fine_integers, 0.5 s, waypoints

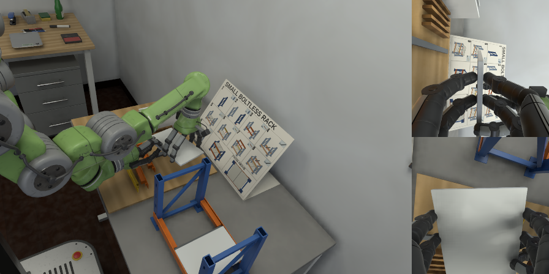R 565 -46 165, -13 -4 -99, -95 -28 14, 113, tips 19 -65 148, 18 64 148, -18 64 147, -18 -65 147. L 487 12 168, 95 29 -11, 11 3 99, 6, tips 18 10 147, 18 -12 147, -18 -12 147, -18 10 147. Base. Camera 176 -666 872, 46 60 -65, 85 -51 13
56470,-4602,16511,24286,-18100,-1240,11309,1861,-6509,14791,1842,6400,14751,-1842,6383,14714,-1842,-6498,14668,48657,1246,16786,11310,15120,13573,623,1845,1039,14680,1842,-1184,14691,-1842,-1186,14685,-1842,1047,14657,0,0,0

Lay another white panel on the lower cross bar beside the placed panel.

56483,-4601,16557,24280,-18123,-1243,9811,1863,-4427,15084,1842,3015,14947,-1842,2894,14911,-1842,-2840,14855,45246,1042,17927,11787,15651,13190,1263,1845,1383,14559,1842,-1514,14688,-1842,-1453,14683,-1842,1386,14538,-2,1,1
